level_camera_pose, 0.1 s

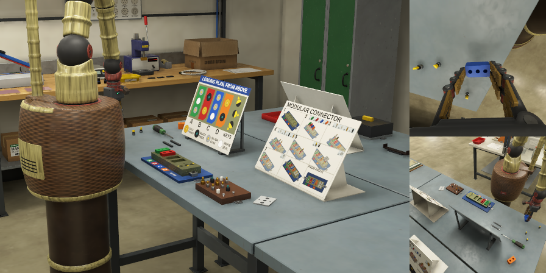R -419 643 2618, 0 100 0, -57 0 -82, 57. Base. Camera 725, 0 26 97, 100 0 0
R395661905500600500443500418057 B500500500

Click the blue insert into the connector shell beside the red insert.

R401658897500600500421500439046
